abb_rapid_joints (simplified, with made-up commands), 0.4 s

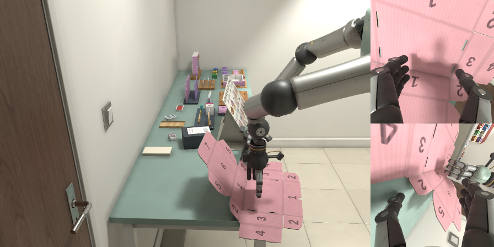R joints 59 48 -115 67 6 51 24, 517 -197 79, 9 91 -41, -38 41 83, 119, tips 0 -69 145, 23 68 147, 0 67 147, -23 68 147. L joints 75 11 -111 85 -66 -12 84, 466 30 68, -1 2 -100, -18 98 2, 99, tips 0 59 144, 23 -57 147, 0 -57 147, -23 -57 147. Torso joints 885. Base. Camera 430 1162 814, 24 -89 -40, -97 -24 -5
T_ROB_R: MoveAbsJ [58.5,48.4,-114.7,67.5,5.7,51.4,24.0], v10, fine, tool0;
T_ROB_R: g_MoveTo 118.8;
T_ROB_R: Set_thumb [0.0,-69.3,145.0];
T_ROB_R: Set_index [23.0,67.6,147.0];
T_ROB_R: Set_middle [0.0,67.2,146.8];
T_ROB_R: Set_ring [-23.0,67.5,146.6];
T_ROB_L: MoveAbsJ [75.4,11.1,-111.0,84.8,-65.9,-12.2,84.1], v10, fine, tool0;
T_ROB_L: g_MoveTo 98.9;
T_ROB_L: Set_thumb [0.0,59.2,144.4];
T_ROB_L: Set_index [23.0,-57.4,147.2];
T_ROB_L: Set_middle [0.0,-57.4,147.2];
T_ROB_L: Set_ring [-23.0,-57.4,147.2];
Set_torso [885.3];
Set_base [0.0,0.0,0.0];

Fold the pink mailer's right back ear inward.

T_ROB_R: MoveAbsJ [58.5,48.4,-114.7,67.4,5.7,51.4,24.0], v10, fine, tool0;
T_ROB_R: g_MoveTo 118.6;
T_ROB_R: Set_thumb [0.0,-69.6,145.1];
T_ROB_R: Set_index [23.0,68.1,147.1];
T_ROB_R: Set_middle [0.0,67.2,146.9];
T_ROB_R: Set_ring [-23.0,67.4,146.7];
T_ROB_L: MoveAbsJ [69.7,8.8,-112.2,76.8,-61.3,-14.2,78.7], v150, fine, tool0;
T_ROB_L: Set_thumb [0.0,59.4,144.3];
T_ROB_L: Set_index [23.0,-57.7,147.1];
T_ROB_L: Set_middle [0.0,-57.7,147.1];
T_ROB_L: Set_ring [-23.0,-57.7,147.1];
Set_base [0.1,0.0,0.0];
